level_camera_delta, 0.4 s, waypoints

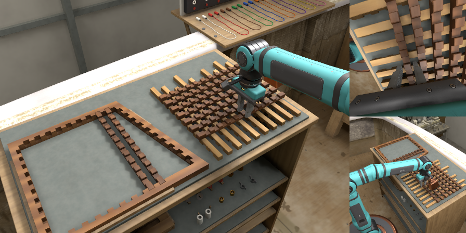R 227 733 828, 0 100 0, -55 0 84, 28. Camera 788, -1 67 74, 100 2 0

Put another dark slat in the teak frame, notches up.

R499508499500500500500
